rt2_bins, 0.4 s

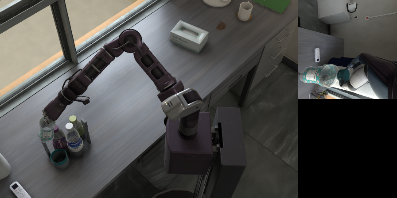R 596 -141 440, 62 -22 -75, 33 94 -1, 17, tips 12 19 104, 13 58 105, 6 37 53, -9 36 47, -18 35 43. Base. Camera 161 690 1747, 2 -58 -81, -100 -3 0

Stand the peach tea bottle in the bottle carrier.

0 129 129 58 128 128 129 250 128 128 128 128 128 128 128 128 128 128 128 128 128 128 128 128 128 128
